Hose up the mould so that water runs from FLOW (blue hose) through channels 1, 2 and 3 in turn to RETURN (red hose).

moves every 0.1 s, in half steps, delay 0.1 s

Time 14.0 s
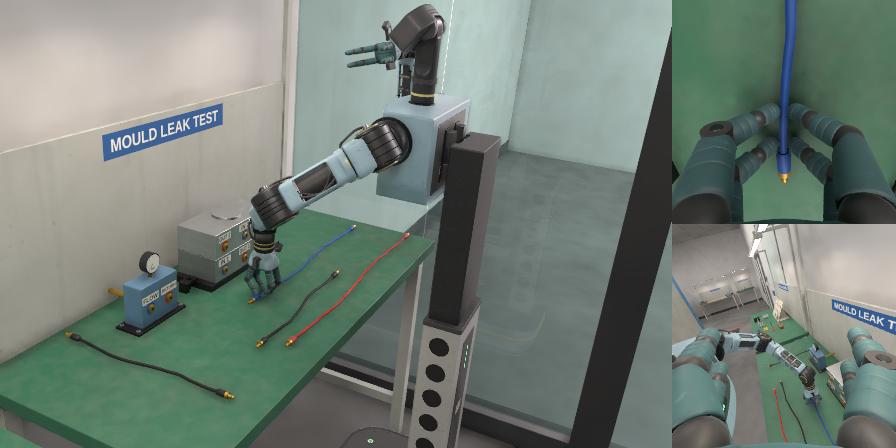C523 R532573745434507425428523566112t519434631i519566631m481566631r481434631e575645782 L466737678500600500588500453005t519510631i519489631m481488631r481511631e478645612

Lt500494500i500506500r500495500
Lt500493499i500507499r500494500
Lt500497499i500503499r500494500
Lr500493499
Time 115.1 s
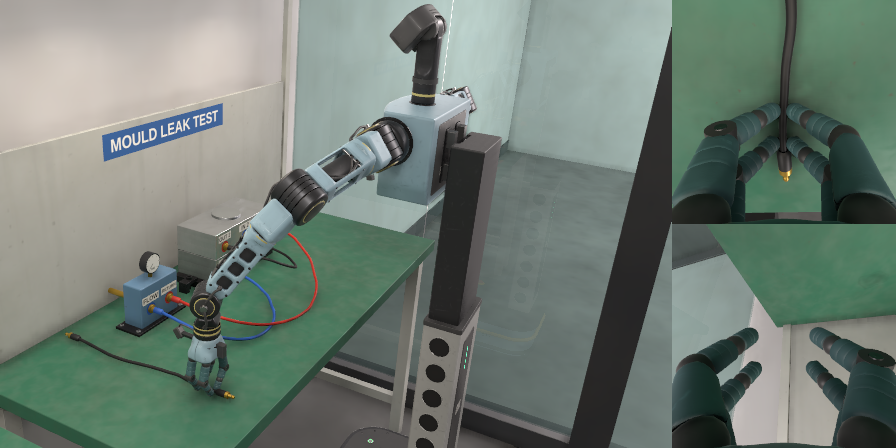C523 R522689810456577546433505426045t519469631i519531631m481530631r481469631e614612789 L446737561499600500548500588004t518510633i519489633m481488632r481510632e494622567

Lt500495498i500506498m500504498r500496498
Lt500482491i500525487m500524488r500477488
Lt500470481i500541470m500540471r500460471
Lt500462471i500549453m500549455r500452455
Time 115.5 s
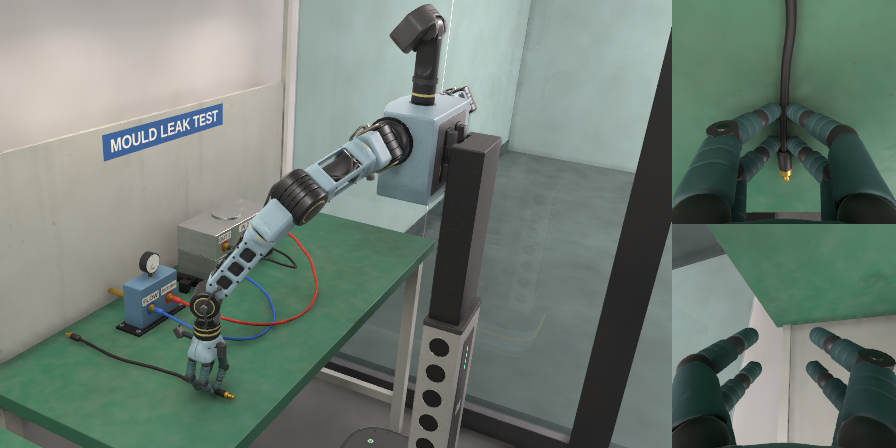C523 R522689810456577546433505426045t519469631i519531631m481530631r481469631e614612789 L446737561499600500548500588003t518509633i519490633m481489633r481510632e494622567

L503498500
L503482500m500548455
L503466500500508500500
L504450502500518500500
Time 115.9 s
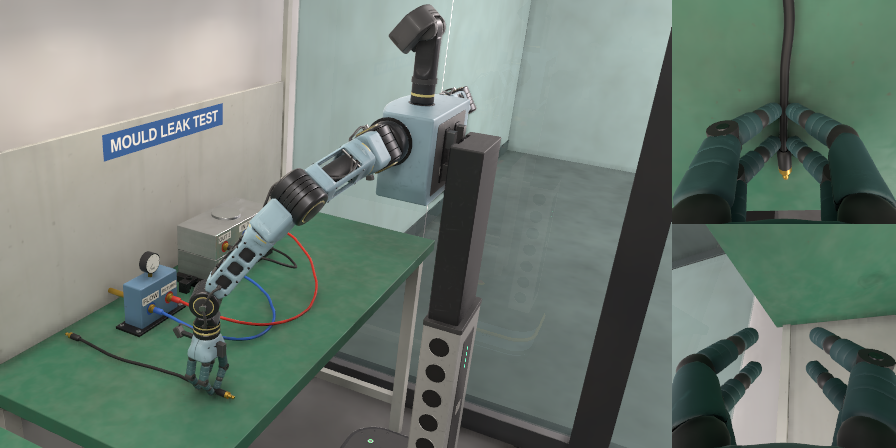C523 R521689809456577546433505426045t519469631i519531631m481530631r481469631e614612789 L446736561500600500548500588003t518509633i519490633m481489632r481510632e494622567

L505452504500530500500
L507464507500540500500
L507476510500546500500
L508484514500550500500
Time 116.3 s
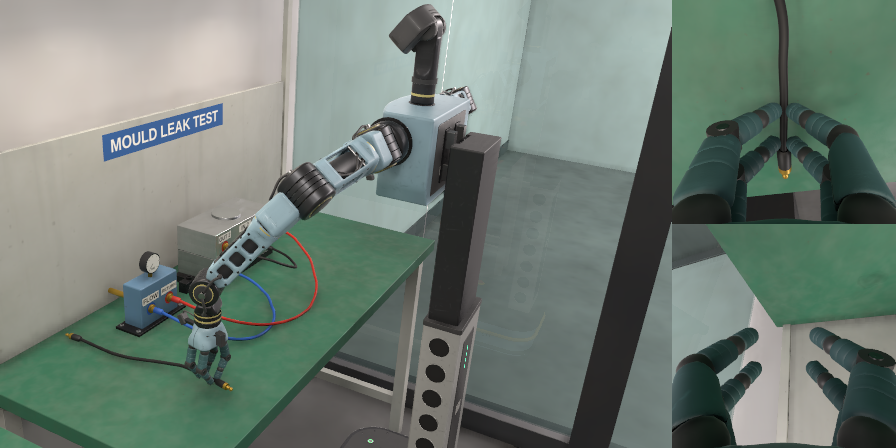C523 R522689809456577546433505426045t519469631i519531631m481530631r481469631e614612789 L447729562500600500562500578003t518509633i519490633m481489632r481510632e498617563

L509484523500550500500
L513484538500552500500i500548454
L518480559500550500500
L521476581500550500500
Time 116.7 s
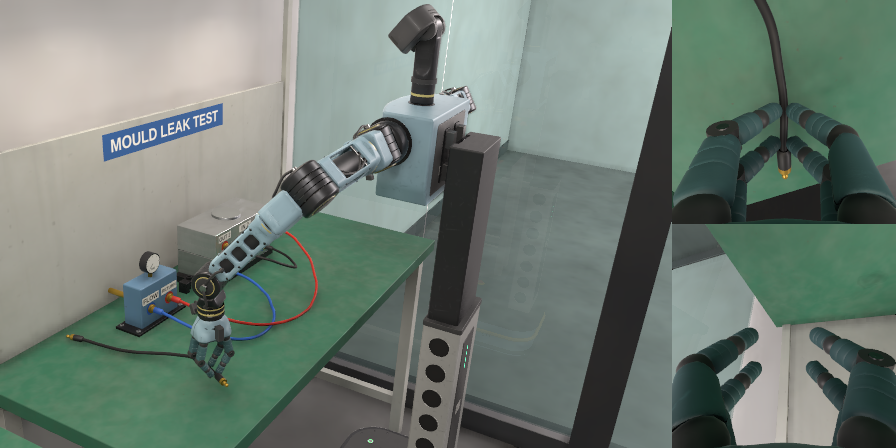C523 R521689809456577546433506426045t519469631i519531631m481530631r481469631e614612789 L448726566500600500582500557003t518509633i519491632m481489632r481510632e500615562

L524472601500550500500
L526470612502550499500
L525470617502552499500
L525468617502552499500
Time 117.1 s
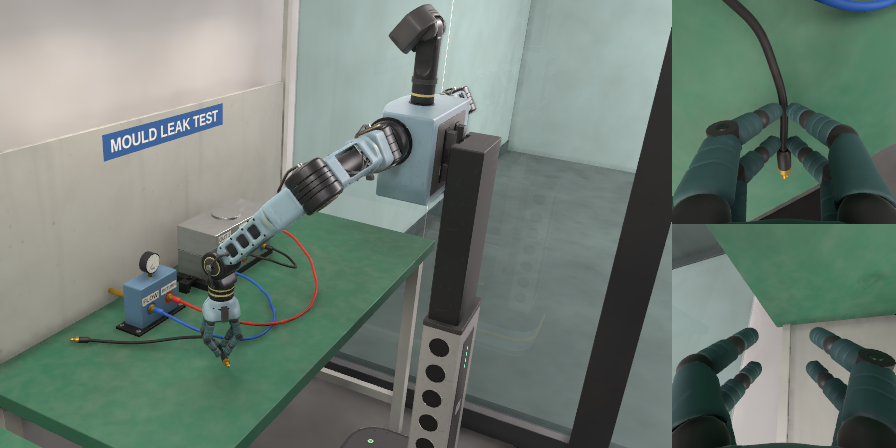C523 R522689809456577546433506426045t519469631i519531631m481530631r481469631e614612789 L451723580500600500594500535003t518509633i519491632m481489632r481510632e501613560

L525468617500550500500
L528470618500550500500
L528470618500550500500
L527470616502550499500
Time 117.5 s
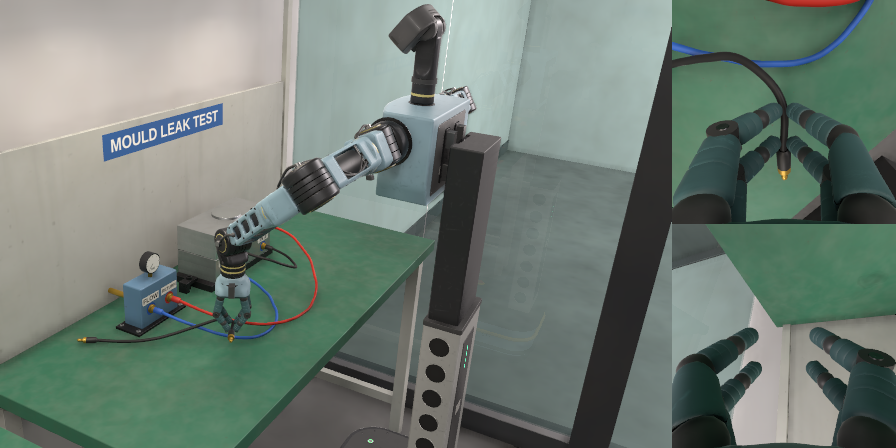C523 R521689809456577546433506426045t519469631i519531631m481530631r481469631e614612789 L455718599500600499600500507003t518510633i519491632m481489632r481510632e500613561

L527470616502552499500e459512529
L529470615502552499500
L526468614500552500500
L528470613500550500500
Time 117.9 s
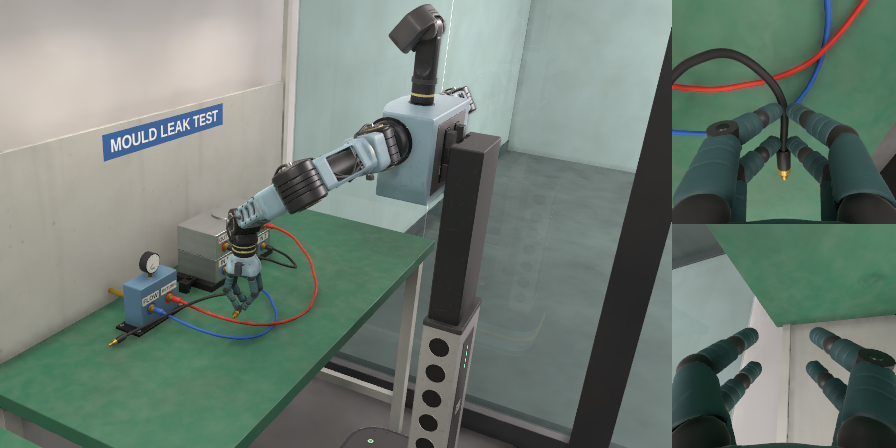C523 R521689809456577546433506426045t519469631i519531631m481530631r481469631e614612789 L460712621500600500597500475003t519510633i519491632m481489632r481510632e494615565

L526470612500550500500
L526470612502550499500
L526470612502552499500
L526470612502552499500
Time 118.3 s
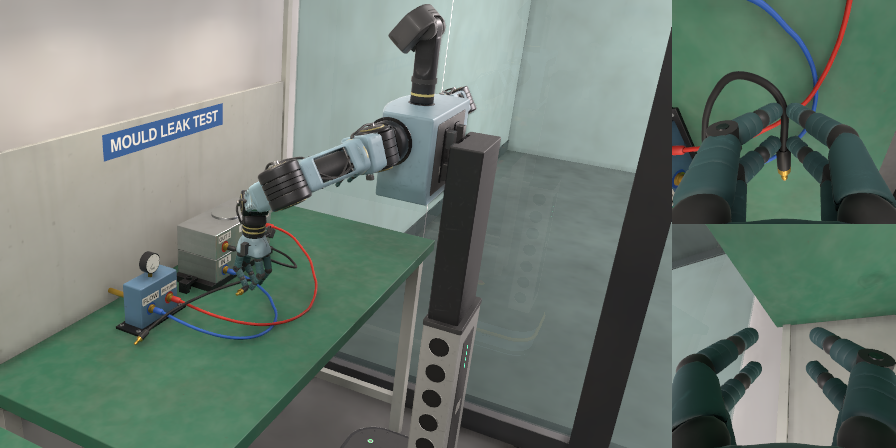C523 R521689809456577546433506426045t519469631i519531631m481530631r481469631e614612789 L463708639500600499586500449003t519509633i519491632m481489632r481510632e486618573

L526468612503552500500e447506577
L525470610503550500500
L524470608502550499500
L524470608502550499500
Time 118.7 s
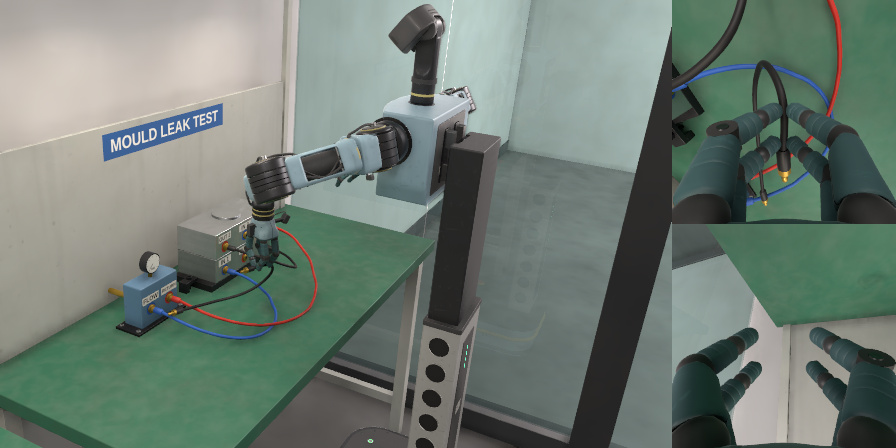C523 R522689809456577546433505426045t519469631i519531631m481530631r481469631e614612789 L467703658500600500567500426003t519510633i519491632m481489632r481510632e477620585

L524468608502552499500
L524470608503552500500
L523470607503550500500
L523468607503550500500
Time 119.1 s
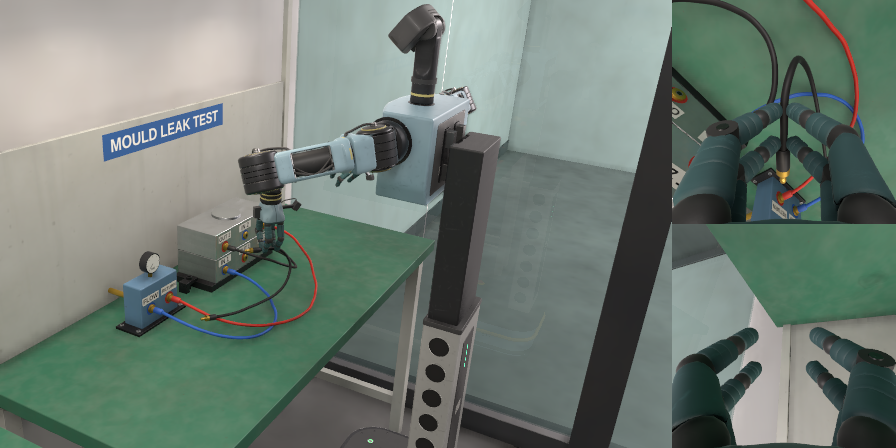C523 R522689810456577546433505426045t519469631i519531631m481530631r481469631e614612789 L471698676500600500543500410003t519510633i519491632m481489632r481510632e471621600

L522472602500550500500e486494604
L521480598500550500500e492494602
L518496586500550500500
L514516571503550500500
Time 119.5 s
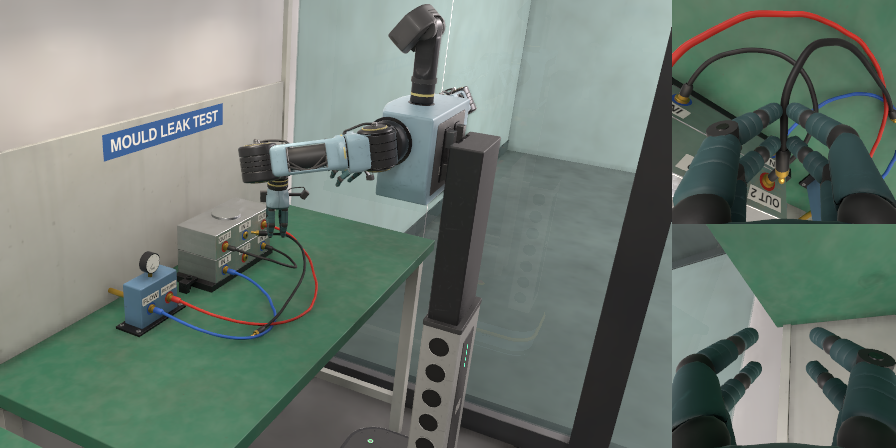C523 R522689810456577546433505426045t519469631i519531631m481530631r481469631e614612789 L474694693500600499516499401003t519510633i519491632m481489632r481510632e468620617

L510544552503550500500
L507570530503550500500
L504594512503550500500
L502612499503550500500
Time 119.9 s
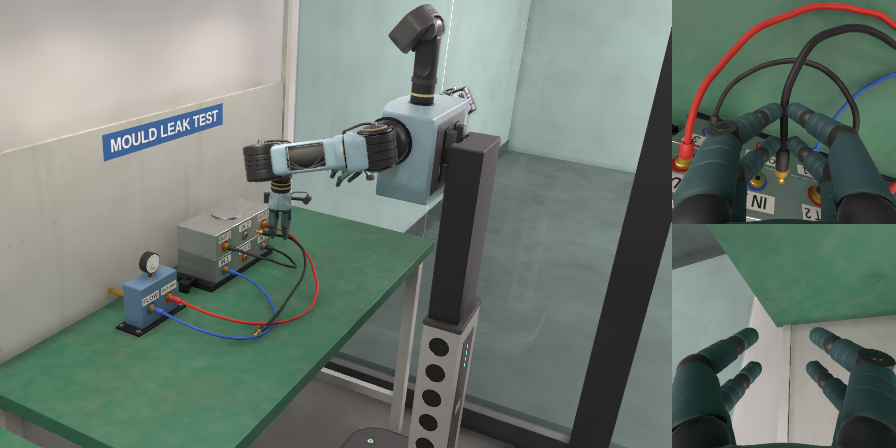C523 R522689810456577546433505426045t519469631i519531631m481530631r481469631e614612789 L475702702500600500487500401002t519510633i519491632m481489632r481510632e469623628

L496616495503548500500e519548526
L491612494501544502500
L484590499501534502500
L478560504
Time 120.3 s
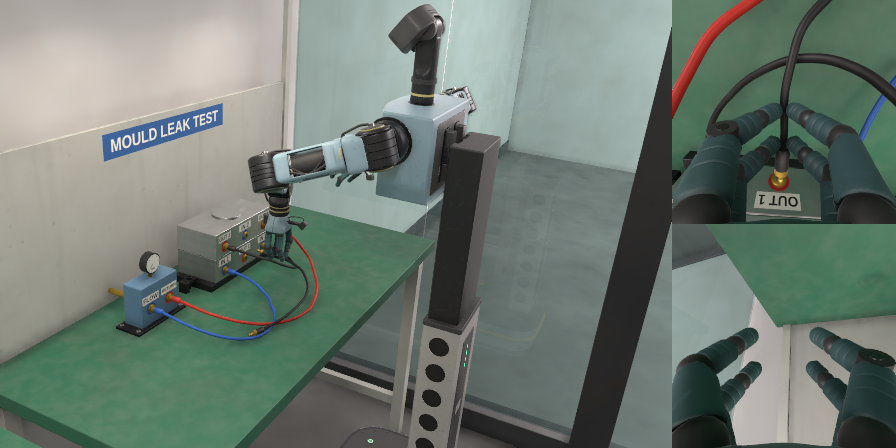C523 R522689810456577546433505426045t519469631i519531631m481530631r481469631e614612789 L474720702501600500461500408002t519509633i519491632m481489632r481510632e472631632

L478534504501510502500
L484514502
hold
hold
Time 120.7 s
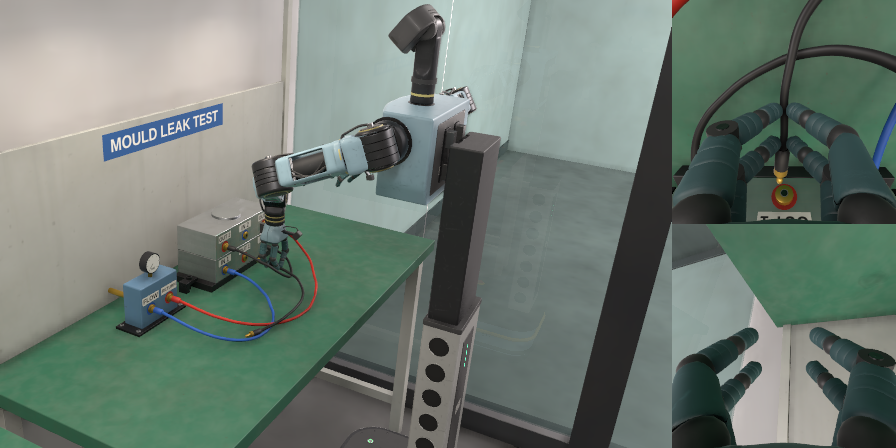C523 R522689810456577546433505426045t519469631i519531631m481530631r481469631e614612789 L471726703500600500455500411002t519509633i519491632m481489632r481510632e474635635

hold
hold
hold
hold
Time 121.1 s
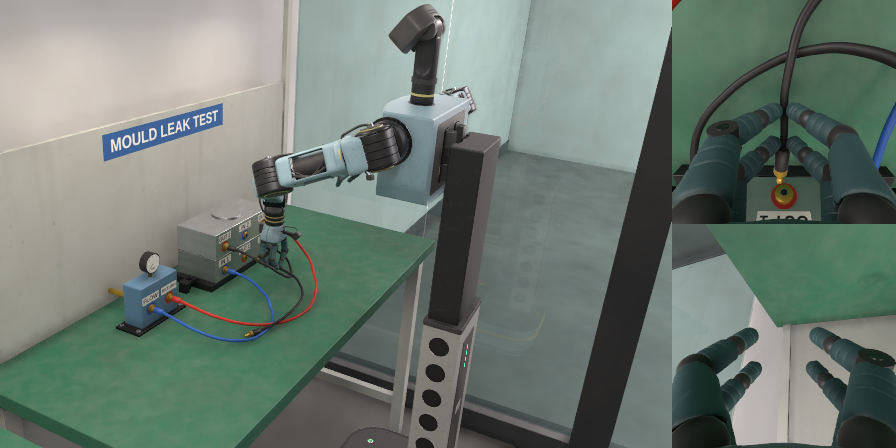C523 R522689810456577546433505426045t519469631i519531631m481530631r481469631e614612789 L471726703500600500455500411003t519509633i519491632m481489632r481510632e474635635

hold
hold
hold
hold
